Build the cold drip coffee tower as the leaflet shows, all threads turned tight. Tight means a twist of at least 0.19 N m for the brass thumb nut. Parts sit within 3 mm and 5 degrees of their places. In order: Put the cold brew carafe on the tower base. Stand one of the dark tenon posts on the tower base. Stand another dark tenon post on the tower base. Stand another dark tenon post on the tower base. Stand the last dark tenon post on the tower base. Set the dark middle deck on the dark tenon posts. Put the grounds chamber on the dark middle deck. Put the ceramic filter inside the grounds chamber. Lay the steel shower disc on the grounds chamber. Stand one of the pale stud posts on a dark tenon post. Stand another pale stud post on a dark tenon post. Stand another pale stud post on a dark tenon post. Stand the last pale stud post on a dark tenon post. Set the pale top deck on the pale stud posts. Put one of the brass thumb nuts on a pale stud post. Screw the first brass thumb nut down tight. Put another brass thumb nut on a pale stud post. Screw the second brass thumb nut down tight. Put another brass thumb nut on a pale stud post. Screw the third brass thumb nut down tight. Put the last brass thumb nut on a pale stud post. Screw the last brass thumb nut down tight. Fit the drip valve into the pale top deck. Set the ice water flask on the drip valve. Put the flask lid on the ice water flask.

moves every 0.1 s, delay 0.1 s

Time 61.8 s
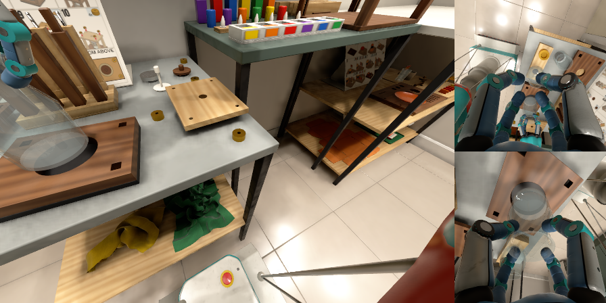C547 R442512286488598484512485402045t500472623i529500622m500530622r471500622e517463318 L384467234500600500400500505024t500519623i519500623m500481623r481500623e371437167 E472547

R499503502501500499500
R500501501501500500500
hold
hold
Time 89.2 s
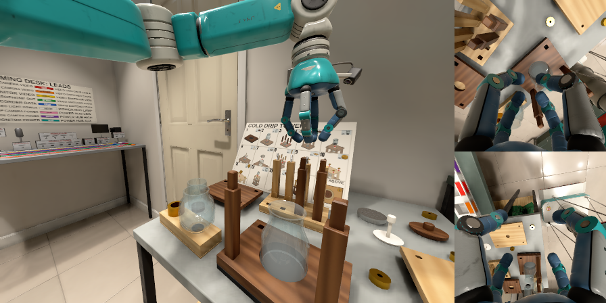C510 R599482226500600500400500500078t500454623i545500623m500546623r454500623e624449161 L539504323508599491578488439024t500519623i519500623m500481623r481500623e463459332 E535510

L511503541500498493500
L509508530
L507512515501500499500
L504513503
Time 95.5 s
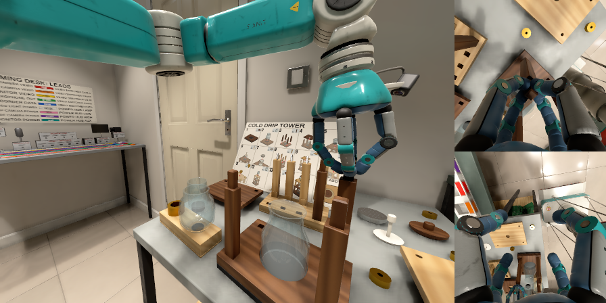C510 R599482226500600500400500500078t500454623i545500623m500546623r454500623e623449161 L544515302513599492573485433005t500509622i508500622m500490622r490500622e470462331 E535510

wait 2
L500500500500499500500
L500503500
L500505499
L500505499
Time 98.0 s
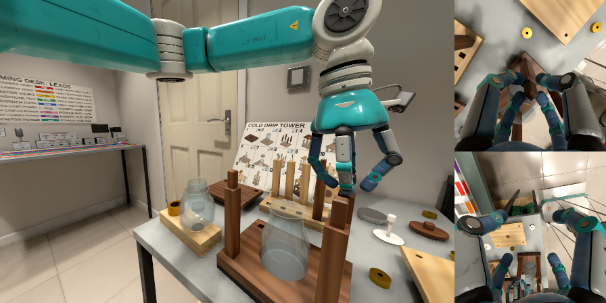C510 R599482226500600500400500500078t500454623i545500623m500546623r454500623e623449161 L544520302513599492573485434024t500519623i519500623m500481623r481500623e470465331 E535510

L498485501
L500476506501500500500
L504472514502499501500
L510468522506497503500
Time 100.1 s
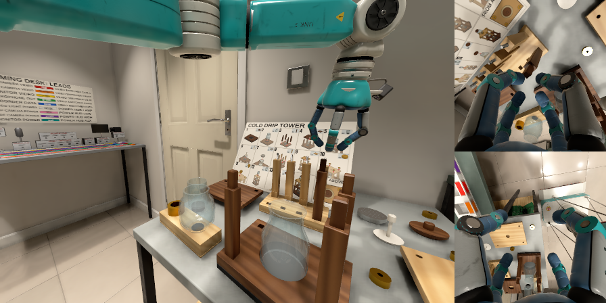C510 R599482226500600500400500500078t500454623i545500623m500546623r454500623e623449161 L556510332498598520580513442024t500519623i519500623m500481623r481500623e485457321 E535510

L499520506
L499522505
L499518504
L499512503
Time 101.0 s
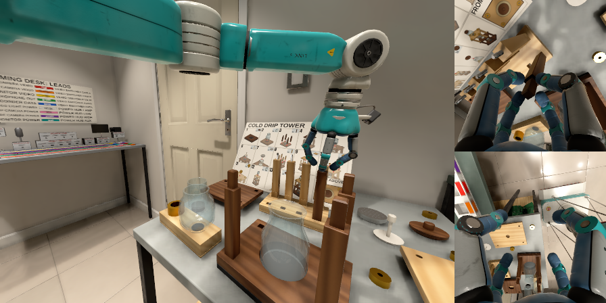C510 R599482226500600500400500500078t500454623i545500623m500546623r454500623e623449161 L556522335498598520581513443024t500519623i519500623m500481623r481500623e485464323 E535510

hold
Lt500495500i494500500m500505500r505500500
Lt500495500i494500500m500505500r506500500
Lt500495500i494500500m500505500r506500500
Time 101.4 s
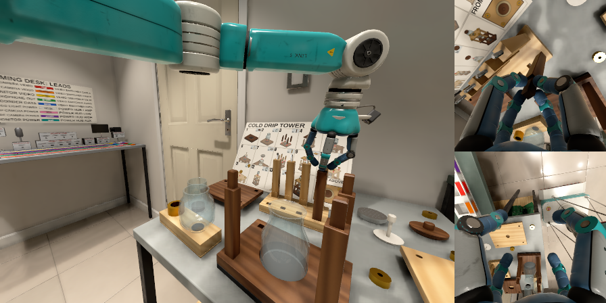C510 R599482226500600500400500500078t500454623i545500623m500546623r454500623e623449161 L556522335498598520581513443015t500514623i514500624m500485623r485500623e485464323 E535510

Lt500495500i494500500m500505500r506500500
Lt500498500i498500499m500505500r502500499
Lt500493496i488500493m500510494r512500493
Lt500481486i470500477m500527479r529500478
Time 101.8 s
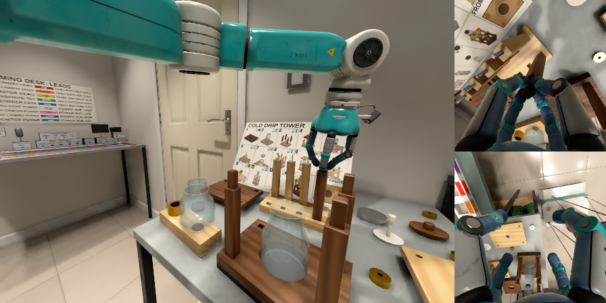C510 R599482226500600500400500500078t500454623i545500623m500546623r454500623e623449161 L556521335498598520581513443009t500511624i511500625m500488624r488500624e485464323 E535510

Lt500471475i460500460m500538462r539500461
L499493499t500470474i459500456m500539459r540500458
L499483498
L493475492t500472475i460500457r539500460
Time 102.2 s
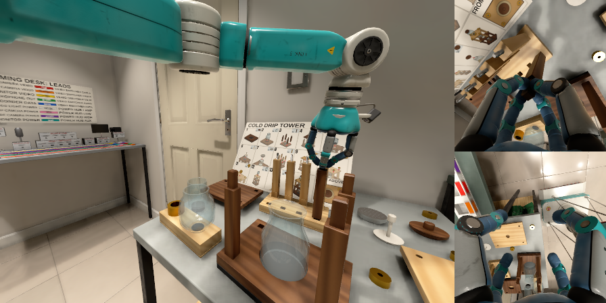C510 R599482226500600500400500500078t500454623i545500623m500546623r454500623e623449161 L556520335498598520581513443005t500508622i509500623m500490622r491500622e485464323 E535510

L483472482
L468475478499501500500m500538460
L452480482498504500500
L443485489497506500500e446485520
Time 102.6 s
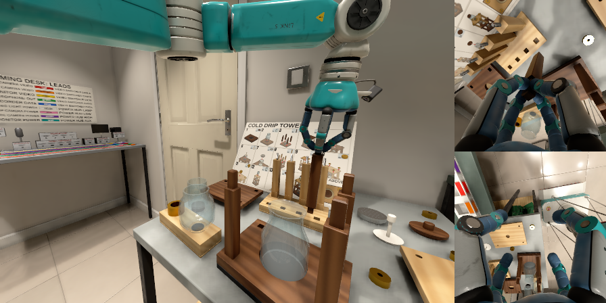C510 R599482226500600500400500500078t500454623i545500623m500546623r454500623e623449161 L546510328499598520580513441005t500508622i509500623m500490622r490500622e478457325 E535510

L441490494496506500500
L448496496496505500500
L459504497497504501500
L474510499498503501500
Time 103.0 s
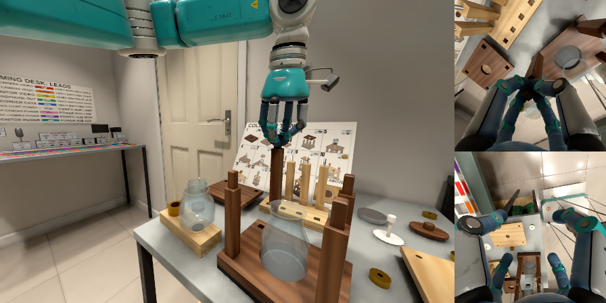C510 R599482226500600500400500500078t500454623i545500623m500546623r454500623e623449161 L523507326501599515575509434005t500508622i509500623m500490622r490500622e455452333 E535510

L489514499
L497511499
hold
L500500499
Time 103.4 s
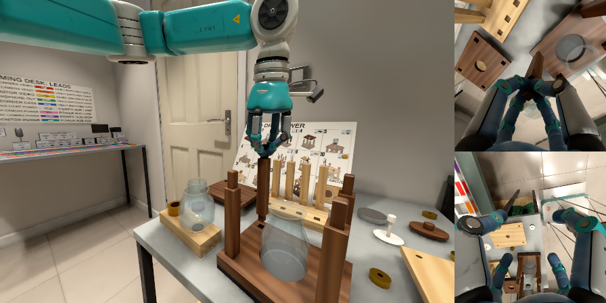C510 R599482226500600500400500500078t500454623i545500623m500546623r454500623e623449161 L519512325500599514574509433005t500508622i509500623m500490622r490500622e449455335 E535510

hold
hold
hold
L499501500
L499503500501500500500
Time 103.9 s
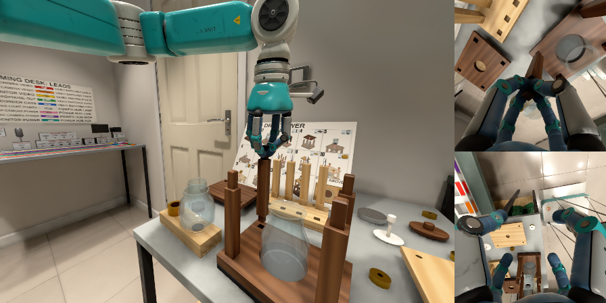C510 R599482226500600500400500500078t500454623i545500623m500546623r454500623e623449161 L519513325500599514574509433005t500508622i509500623m500490622r490500622e449455335 E535510

L499504500
L499503500501501499500
hold
L499500499500500500500
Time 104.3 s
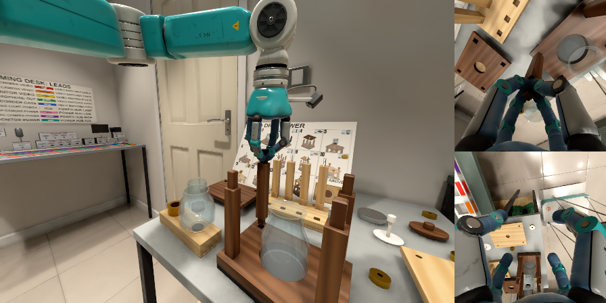C510 R599482226500600500400500500078t500454623i545500623m500546623r454500623e623449161 L518515326501599515573509432005t500508622i509500623m500490622r490500622e449456335 E535510

L500499499
hold
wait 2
L499500499
L499503499500501500500
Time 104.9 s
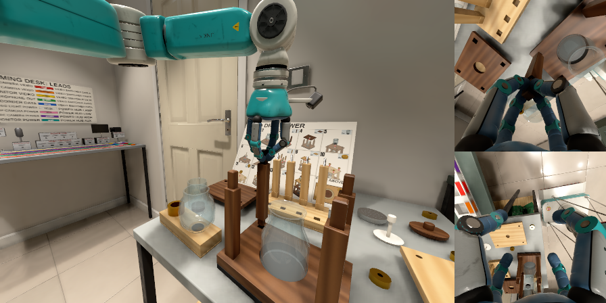C510 R599482226500600500400500500078t500454623i545500623m500546623r454500623e623449161 L519515326501599515573510433005t500508622i509500623m500490622r490500622e449456335 E535510

L499505499
L499505499
L499506499
L500507499
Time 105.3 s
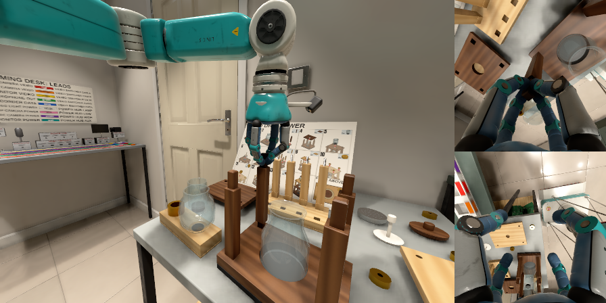C510 R599482226500600500400500500078t500454623i545500623m500546623r454500623e623449161 L518517325501599515573510432005t500508622i509500623m500490622r490500622e449457335 E535510

L500506499
L500504499
L499502499
hold
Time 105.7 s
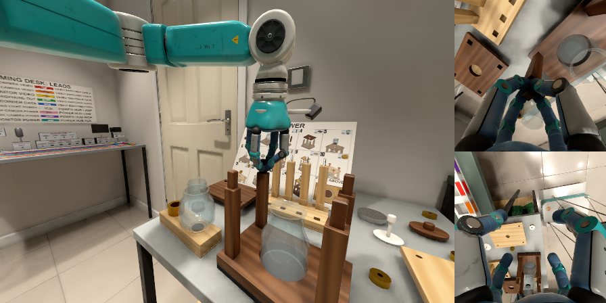C510 R599482226500600500400500500078t500454623i545500623m500546623r454500623e623449161 L518520325501599515573510432005t500508622i509500623m500490622r490500622e449459336 E535510

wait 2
Lt500484490i475500482m500524483r524500484
Lt500500501i499500500m500501500r501500500
Lt500501500i501500500m500499500r499500500
Lt500502500i502500500m500498500r498500500
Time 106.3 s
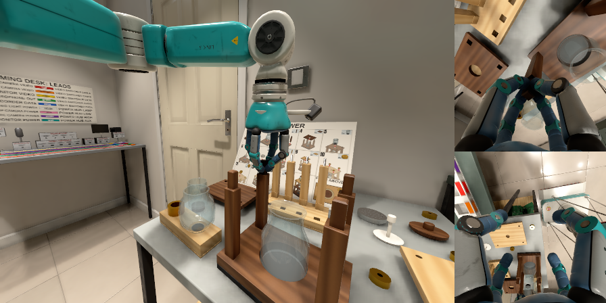C510 R599482226500600500400500500078t500454623i545500623m500546623r454500623e623449161 L518520325501599515573510432008t500510623i510500623m500489623r489500623e449459336 E535510

Lt500503499i503500499m500497499r497500499
L500500500t500507499i508500499m500494499r494500499
Lt500508500i509500499m500493500r493500500
Lt500506501i506500500m500495501
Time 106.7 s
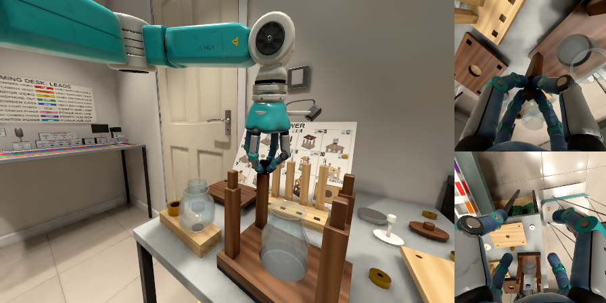C510 R599482226500600500400500500078t500454623i545500623m500546623r454500623e623449161 L518521325501599515573510432017t500515622i515500623m500485622r485500622e449459336 E535510

hold
hold
L499496499
L499491498
L499486497
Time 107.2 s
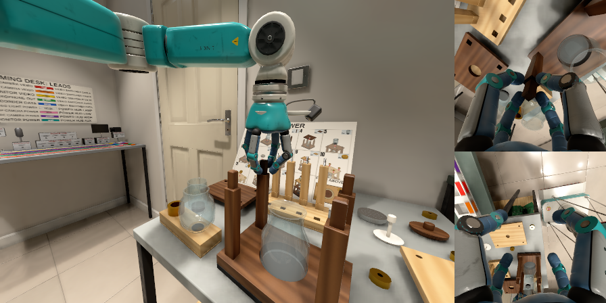C510 R599482226500600500400500500078t500454623i545500623m500546623r454500623e623449161 L518520325501599515573510432025t500519623i519500623m500481623r481500623e449459336 E535510

L500483497
L500486498
hold
hold
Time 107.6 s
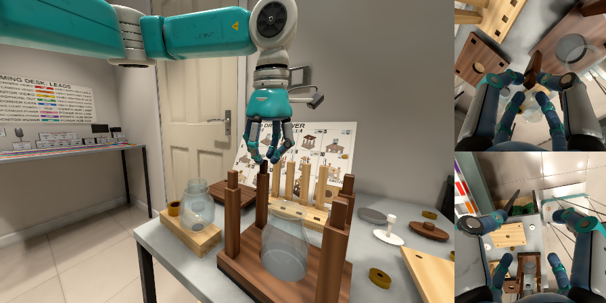C510 R599482226500600500400500500078t500454623i545500623m500546623r454500623e623449161 L518515324501599515573510432025t500519623i519500623m500481623r481500623e449456335 E535510

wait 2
L499498499i500500501r499500501
Lt500507503i511500504m500492503r489500504
Lt500525505i537500504m500475505r463500504
Lt500541503i558500496m500458503r442500496
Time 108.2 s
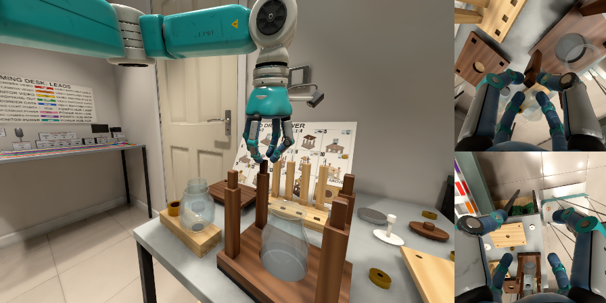C510 R599482226500600500400500500078t500454623i545500623m500546623r454500623e623449161 L518514324501599515573510432027t500521624i521500624m500480623r479500624e449456335 E535510

Lt500542498i558500488m500455498r442500488
Lt500531495i545500482m500467495r455500482
hold
Lt500507498i513500491r486500490
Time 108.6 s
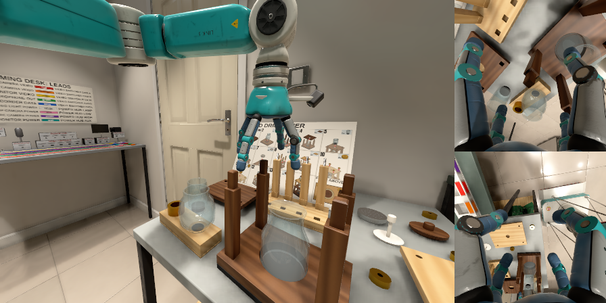C510 R599482226500600500400500500078t500454623i545500623m500546623r454500623e623449161 L518514324501599515573510432117t500566625i582500619m500435626r418500619e449456335 E535510

Li507500495
L500497499t500496500m500503500
L499490499t500488500m500512500
L498483500
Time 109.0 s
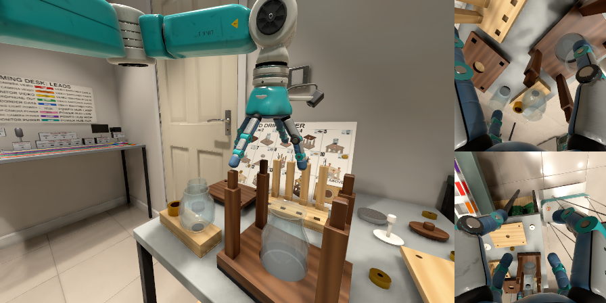C510 R599482226500600500400500500078t500454623i545500623m500546623r454500623e623449161 L518514324501599515573510432126t500572624i596500609m500429623r405500609e449456335 E535510

L493486509500498500500t500490499m500510499
L489494517500495500500t500493499m500510499
L489500520499484499500t500494500m500511500e487500501
L490502519498472498500t500495500m500512500e490498500
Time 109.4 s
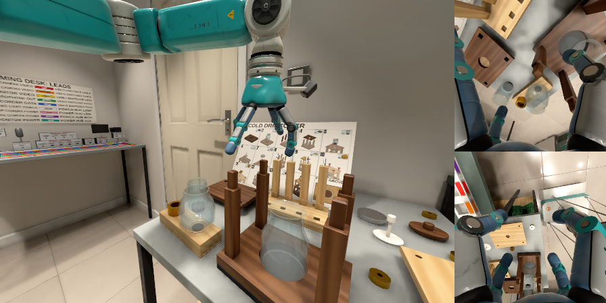C510 R599482226500600500400500500078t500454623i545500623m500546623r454500623e623449161 L516510328500599515575509434102t500558623i596500609m500443623r404500609e445454335 E535510

L489503520497466497500t500494500m500512500
L487505523497465497500t500493500m500512500
L485507526497465498500t500492500m500512500
L485507528498465498500t500492500m500505500
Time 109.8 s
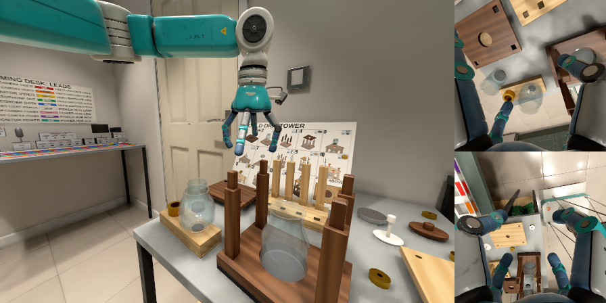C510 R599482226500600500400500500078t500454623i545500623m500546623r454500623e623449161 L511512337498599510597504475081t500551623i596500609m500456623r404500609e440455335 E535510

L485508529498464498500t500492500m500505500
L484509529497464497500t500491500m500503500
L485511527497465497500t500497500m500507499
L486511525498465498500t500485496i498500502m500524492r503500503
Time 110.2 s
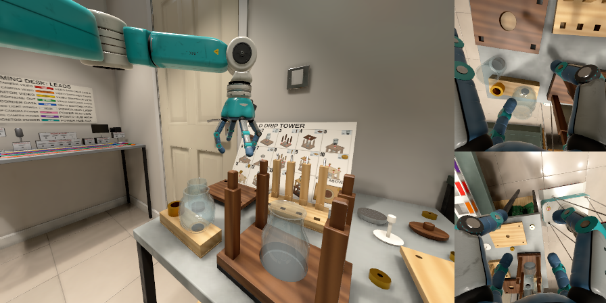C510 R599482226500600500400500500078t500454623i545500623m500546623r454500623e623449161 L504516349498600505596501528064t500541623i596500609m500463623r404500609e435458336 E535510

L487513523498465498500t500497500i500500499m500502500r499500500
L487517523498467497500t500485496i499500501m500515495r502500502e493507501
L488528522498479498500t500503502i501500499m500488504r499500499e497511502
L490535518i503500497m500490502
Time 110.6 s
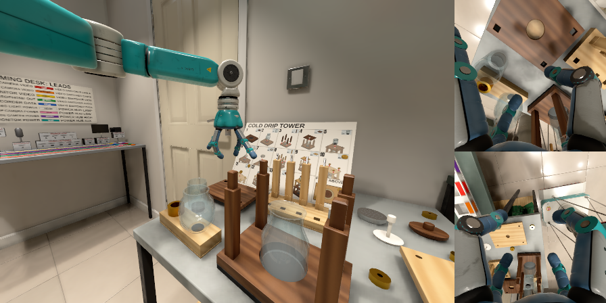C510 R599482226500600500400500500078t500454623i545500623m500546623r454500623e623449161 L499522360500600500570500572043t500532622i594500610m500475621r405500610e431461336 E535510

L495536509i502500498
L498531502i502500498r498500498
L499523499
L500514499i503500497
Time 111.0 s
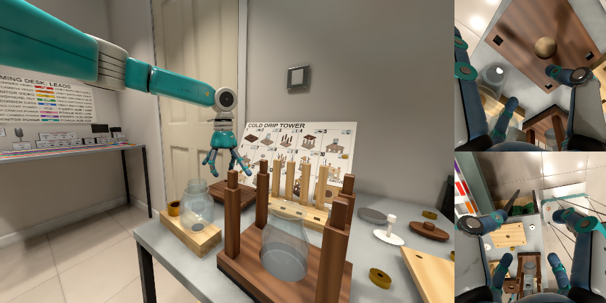C510 R599482226500600500400500500078t500454623i545500623m500546623r454500623e623449161 L496537365500600499565501576055t500534623i594500610m500466623r405500610e432468337 E535510

L500507499
hold
hold
Li502500498
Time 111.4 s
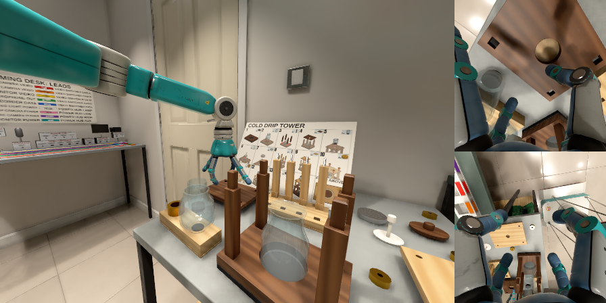C510 R599482226500600500400500500078t500454623i545500623m500546623r454500623e623449161 L496542365500600499565500576056t500535623i594500610m500465623r406500610e432470338 E535510

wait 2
L499508500
L498518500
L498526500
L499528500
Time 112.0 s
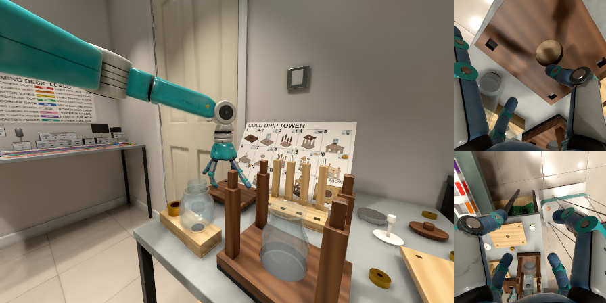C510 R599482226500600500400500500078t500454623i545500623m500546623r454500623e623449161 L496546365500600499565500576056t500535623i594500611m500465623r406500610e432472338 E535510

L499523499
L500514499
L500507499
hold
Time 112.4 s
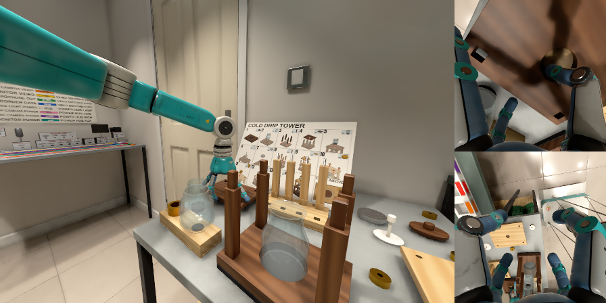C510 R599482226500600500400500500078t500454623i545500623m500546623r454500623e623449161 L495556365500600499565500576056t500535623i594500611m500465623r406500610e434477338 E535510

hold
Lt500501500
Lt500496500m500504500
hold
Lt500496500m500505500
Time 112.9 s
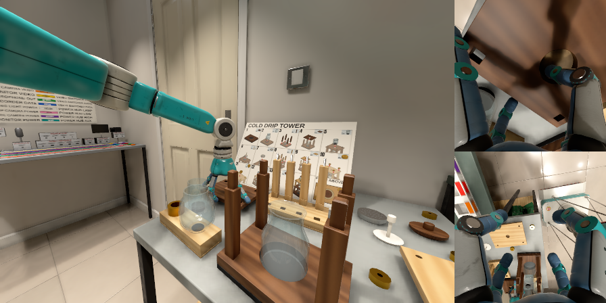C510 R599482226500600500400500500078t500454623i545500623m500546623r454500623e623449161 L496556365501600500565499576054t500534623i594500611m500466623r406500610e434477338 E535510

Lt500495500m500504500
Lt500495500m500505500
Lt500495500m500499500
Lt500497499i502500498m500505499
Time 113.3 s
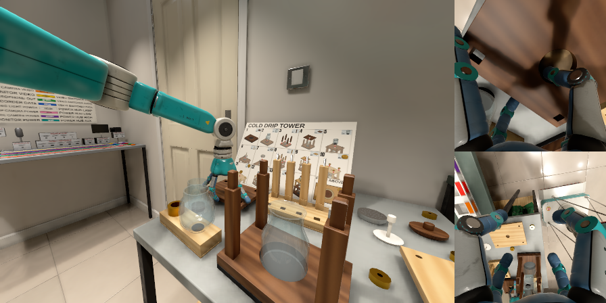C510 R599482226500600500400500500078t500454623i545500623m500546623r454500623e623449161 L496556365501600500565499576047t500530623i594500611m500470623r406500610e434477338 E535510

Lt500486494i500500499m500521491r501500500
Lt500474486i498500502m500538478r502500502
Lt500467480i496500503m500544468r505500504
L499498499t500468481i495500504m500542470r505500504
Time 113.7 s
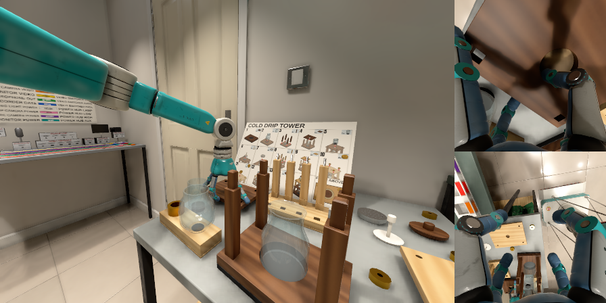C510 R599482226500600500400500500078t500454623i545500623m500546623r454500623e623449161 L496556365501600500565499576041t500527622i592500612m500473622r408500613e434477338 E535510

L499489499t500468480i494500504m500543469r505500504
L499479503r505500504
L501472515i494500504
L502468527
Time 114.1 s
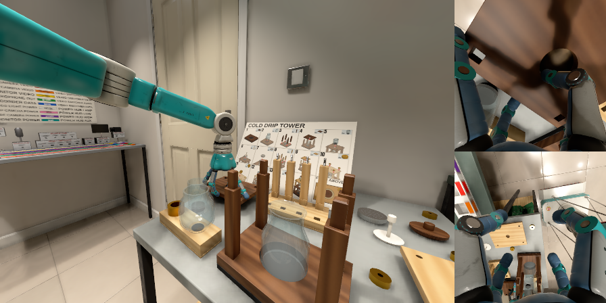C510 R599482226500600500400500500078t500454623i545500623m500546623r454500623e623449161 L496551366500600499565500576040t500527622i592500612m500473622r410500614e433476338 E535510

L502457526
L502446517
L502439503t500468481r505500504
L503440487
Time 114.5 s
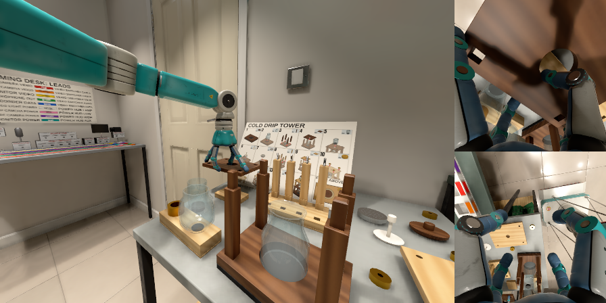C510 R599482226500600500400500500078t500454623i545500623m500546623r454500623e623449161 L496532376500600499565500576040t500526622i592500612m500473622r410500614e436470338 E535510

L506448469e491470494
L510459455
L512469445
L513477440500501500500
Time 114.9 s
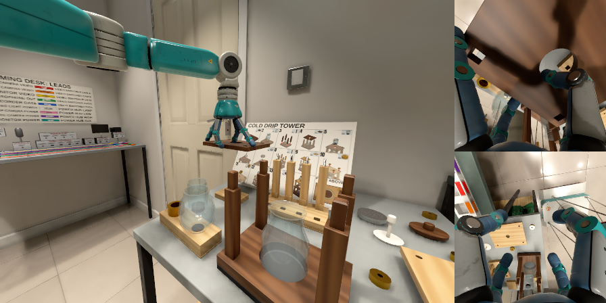C510 R599482226500600500400500500078t500454623i545500623m500546623r454500623e623449161 L500513361501600500565500576040t500526622i592500612m500473622r411500615e433458336 E535510

L513482439
L514484438500501500500
L514485438
L514485439500501500500
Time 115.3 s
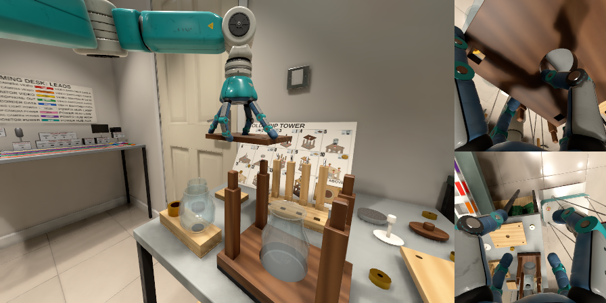C510 R599482226500600500400500500078t500454623i545500623m500546623r454500623e623449161 L506506335500600500566500575040t500526622i592500612m500473622r411500615e434452334 E535510

L514486438499501499500e520484495
L513488439499501499500
L513493441
L512500447500501500500
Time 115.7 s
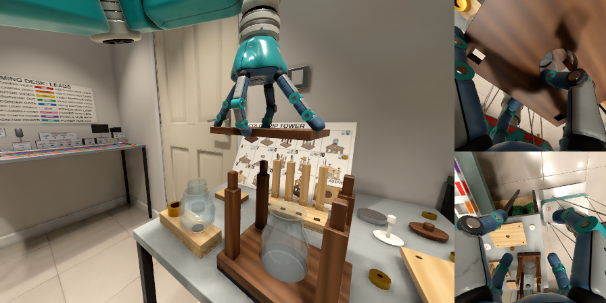C510 R599482226500600500400500500078t500454623i545500623m500546623r454500623e623449161 L512501309501600500567500574040t500526622i592500612m500473622r411500615e442446332 E535510

L508512464
L503522482
L500522494
L500515498
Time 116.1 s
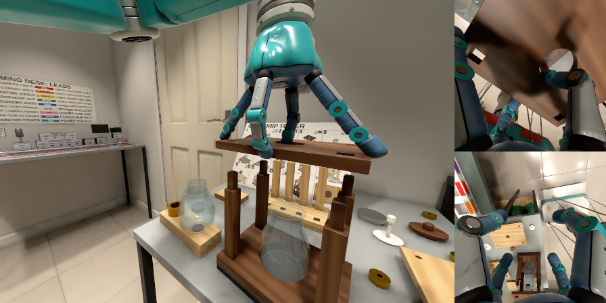C510 R599482226500600500400500500078t500454623i545500623m500546623r454500623e623449161 L515508296500600500568500574040t500526622i592500612m500473622r411500615e452445331 E535510

L500507499
hold
hold
hold
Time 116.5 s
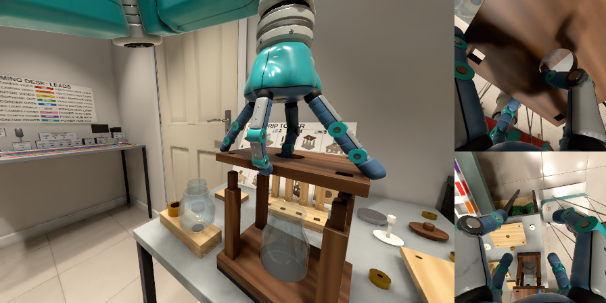C510 R599482226500600500400500500078t500454623i545500623m500546623r454500623e623449161 L515511296501600499568500574040t500526622i592500612m500473622r411500615e453448331 E535510

hold
L500501500500500499500
L500504500
L500506500500501499500
L500506499501501498500
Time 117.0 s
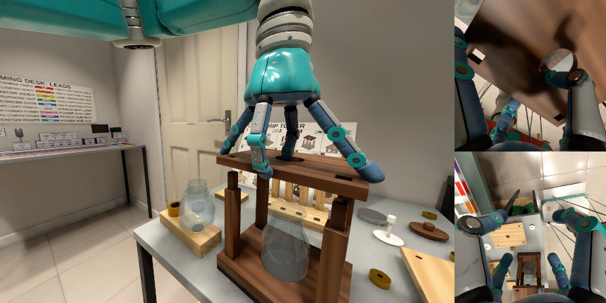C510 R599482226500600500400500500078t500454623i545500623m500546623r454500623e623449161 L516513296501600499568500574040t500526622i592500612m500473622r411500615e453449332 E535510

L500506499
L499505499
L500506500
L500508500
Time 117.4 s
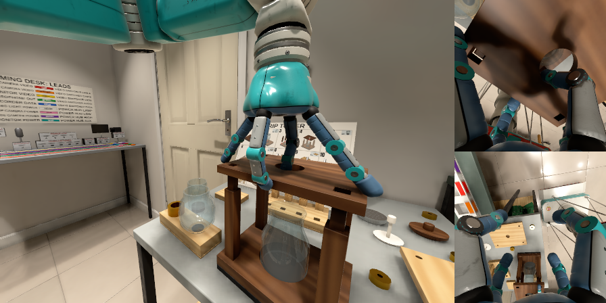C510 R599482226500600500400500500078t500454623i545500623m500546623r454500623e623449161 L516516296503600500568498573040t500526622i592500612m500473622r411500615e453450332 E535510

L499510499
L499511499
L500510499500500500500e503503500
L500507499
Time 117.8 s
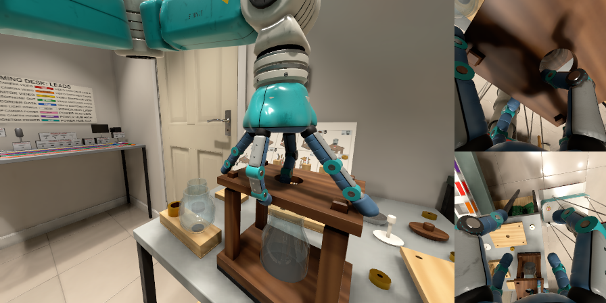C510 R599482226500600500400500500078t500454623i545500623m500546623r454500623e623449161 L516521296503600500568498573040t500526622i592500612m500473622r411500615e454453333 E535510

hold
hold
L499500500
hold
hold
